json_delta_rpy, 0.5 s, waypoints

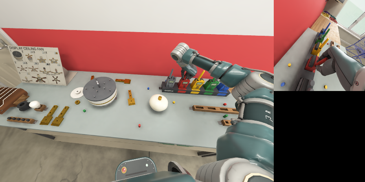R 558 -428 953, 15 -6 -99, -35 -94 0, 0, tips 11 36 123, 16 56 125, 7 45 63, -10 43 56, -22 41 51. Base. Head -9 50. Camera 129 -17 1383, 63 -10 -77, -16 -99 0

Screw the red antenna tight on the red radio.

{"arm": {"position": {"x": -0.7, "y": 0.5, "z": -0.8}, "rotation": {"roll": 0.0, "pitch": 0.1, "yaw": -8.5}, "thumb": {"thumb_x": 13.6, "thumb_y": 28.0, "thumb_z": -13.0}, "index": {"index_x": 4.9, "index_y": -26.6, "index_z": -13.9}, "middle": {"middle_x": 0.0, "middle_y": 0.0, "middle_z": -0.1}, "ring": {"ring_x": -0.2, "ring_y": 0.3, "ring_z": -0.3}, "little": {"little_x": 0.4, "little_y": 0.0, "little_z": 0.0}}, "base": {"forward": -0.1, "left": -0.2, "turn_left": 0.0}}
